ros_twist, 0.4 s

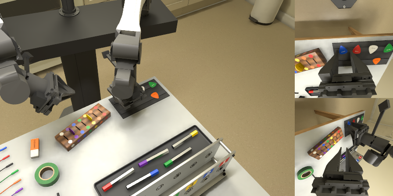R 497 -107 131, 14 70 -70, 1 71 71, 14. L 470 53 20, -1 2 -100, -25 97 2, 36. Camera 1039 -135 709, -58 30 -76, 39 92 6

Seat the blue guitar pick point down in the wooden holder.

right_twist: {linear: {x: 0.000, y: 0.000, z: 0.000}, angular: {x: 0.00, y: 0.00, z: 0.00}}
right_gripper: {position: 0.014}
left_twist: {linear: {x: -0.001, y: -0.003, z: -0.004}, angular: {x: -0.03, y: -0.01, z: -0.02}}
left_gripper: {position: 0.033}
